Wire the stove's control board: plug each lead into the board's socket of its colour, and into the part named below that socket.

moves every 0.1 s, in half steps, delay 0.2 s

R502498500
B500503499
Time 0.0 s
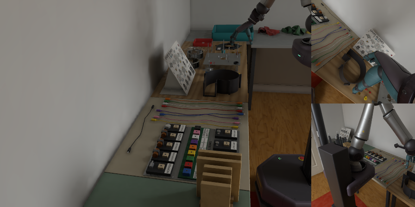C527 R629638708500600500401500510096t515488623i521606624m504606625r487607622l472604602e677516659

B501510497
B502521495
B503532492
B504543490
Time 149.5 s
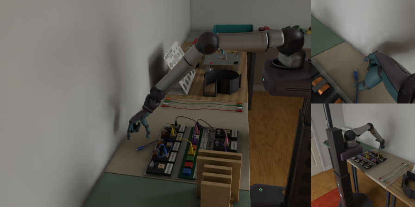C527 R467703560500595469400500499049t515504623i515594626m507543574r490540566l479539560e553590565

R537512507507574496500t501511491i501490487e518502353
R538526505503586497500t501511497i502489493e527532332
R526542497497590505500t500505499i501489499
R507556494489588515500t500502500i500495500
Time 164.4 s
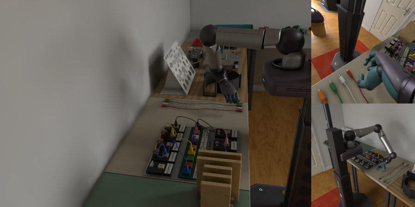C527 R605705633531595506520500402017t517524607i517569608m506544575r490541567l479539559e560595599

hold
hold
R515520502
R528538505
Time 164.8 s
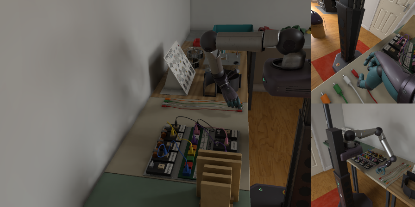C527 R608711634534594506517500401017t517524607i517569608m506544575r490541567l479539559e561601601

R536548505
R530540505
R519532503
R510524499502502500500
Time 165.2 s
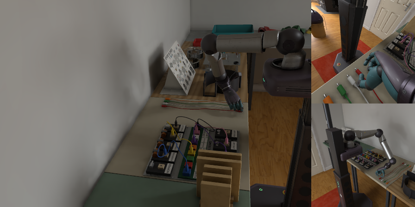C527 R612717635534594506517500401017t517524607i517569608m506544575r490541567l479539559e563605604

R499516496500516500500
R492510494500530500500
R490506492500542500500
R490506492500546502500t500501499
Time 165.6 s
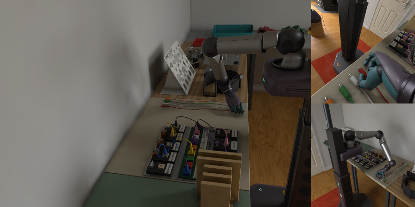C527 R613721635534594504512500401017t517524607i517569608m506544575r490541567l479539559e564609606

R489506490500546502500
R489506490500542500500
R492504494500530500500
hold
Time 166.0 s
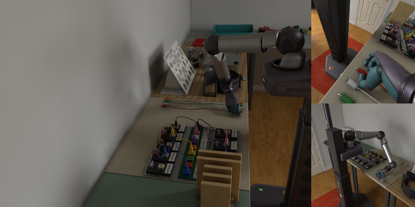C527 R611722633534594496485501401017t517525606i517569608m506544575r490541567l479539559e568608612

hold
hold
hold
Rt500505500i500495500
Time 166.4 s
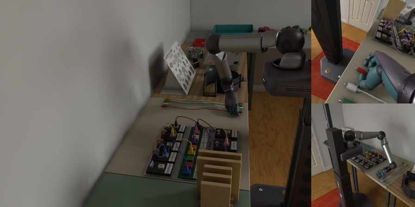C527 R610722632533594492476501403016t517525606i517569607m506544575r490541567l479539559e570608615

hold
hold
Ri500495500
hold
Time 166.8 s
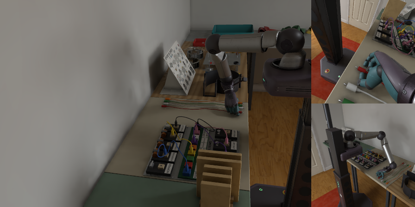C527 R610722632533594492476501403011t517529606i517565608m506544575r490541567l479539559e570608615

Rt500497500i501495500
Ri501495500
Ri501495500
Ri500495500
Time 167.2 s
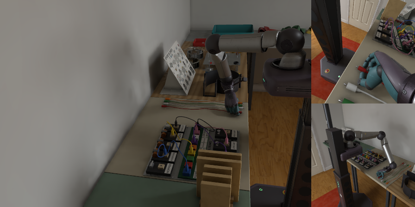C527 R610722632533594492476501403009t517529606i518561608m506544575r490541567l479539559e570608615

Ri500495500
Ri500495500
Ri501495500
Rt500501500i500499499r500500499
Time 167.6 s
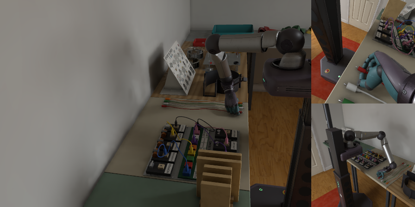C527 R610722632533594492476501403008t517527606i519556608m506544575r490541567l479539559e570608615

Rt500504499i500498498m500500498r500500498l500500499
Rt501507498i501496497m500500497r500500497l500500497
Rt500504499i500497498r500500497l501500497
Rt500501500i500498499m500500497r500500497
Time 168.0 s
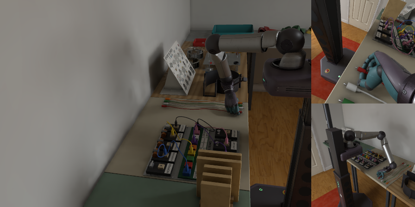C527 R610722632533594492476501403005t517528606i519554607m506544574r490541566l478540559e570608615

Ri500497498m500500497r500500497l501501498
R501498498m500500497r500500497l500500498
Rm500500497r500500497l500500498
R501486498
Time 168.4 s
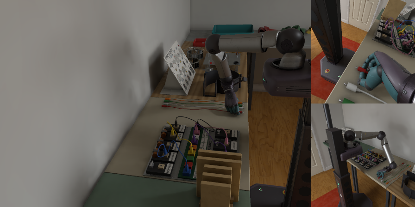C527 R610722632533594492476501403005t518530606i519554607m506544570r490541562l479540555e570608615

R501466496t500501499m500500497r500501498l500501499
R500444492
R497426486
R493414473
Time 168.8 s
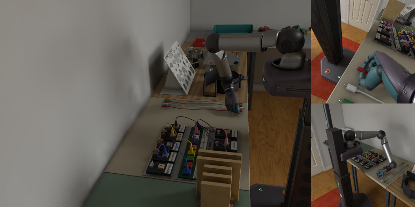C527 R610719632533594492476501403005t517530606i519554607m506544567r490541559l479540553e569607614

R486404454
R477404427498498500500
R466410399m500500499r499501499l500500499
R457426371499496502500t500502499i501496498m500501498r499501498l500501499
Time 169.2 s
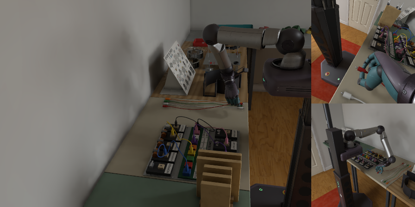C527 R609704627533594492476501403005t517530606i519554607m506544566r490541559l479541553e565595609

R451446347499494504500t500503498i501495497l500501498
R447468334500492506500i501496498m500501498r500501498
R446486330498492509500t500500499i501497499m500500499
R444500329500490515500m500500501r500501500l501500500
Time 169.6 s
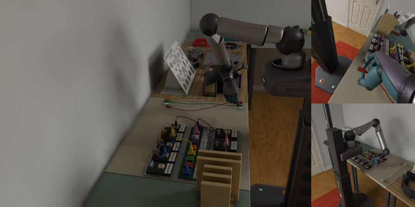C527 R600692604531595493479500402004t518530606i519554607m506545564r490542557l478542552e559578591

R444506329499488521500t500500499
R437504334501484527500t500502499i500496498m501500500e515450389
R425496344500482533500t500503499i500495497m500500499r500500499
R404482357500478539500t500504499
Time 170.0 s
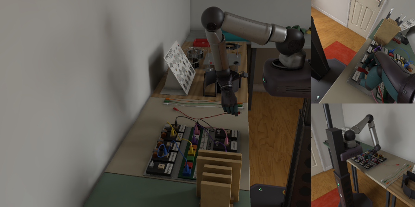C527 R590692574523597495485499401005t517530605i520554608m506545564r490543557l479542551e558567570

R383466375497476546500t500504498i501494496m500500499l500500499
R370456389494474551500t500504498i501493496
R364454396492474556500
R360458397488472559500e528468464
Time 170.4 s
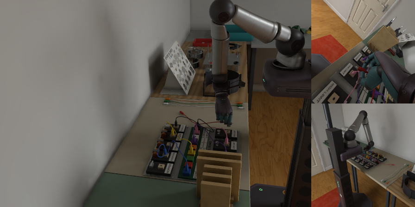C527 R571689549500600497500497400003t518531606i519555608m506545563r490543556l479542551e564557553

R358468398487472561500e513492470
R361484399483472562500e492520477
R366508404480472561500
R381536415478474559500
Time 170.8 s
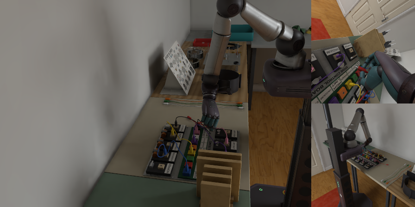C527 R545682531467594488518494402003t518532606i519555608m507545563r490543556l478542551e569550546

R402564430477476555500
R429582450477478549500
R455590470480482542500
R476588486483486531500
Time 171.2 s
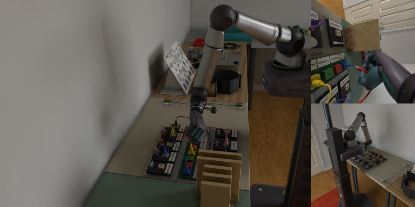C527 R524688515441575470536491407003t518532606i519555608m507545563r490543556l478542551e563562544

R490582494
R498562499
R502534500499500502500t499500498i501495497
R502512501t499498499i501497498
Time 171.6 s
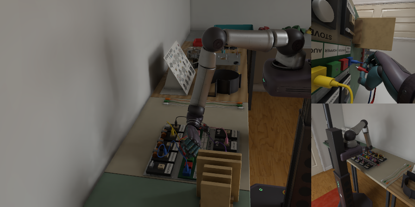C527 R518702511433562459545490411003t518532606i519555608m507545563r490543556l478542551e556583547

Rm500500501r500500501l500500501
hold
Rt500502500i500496499m500500502l500499502
hold
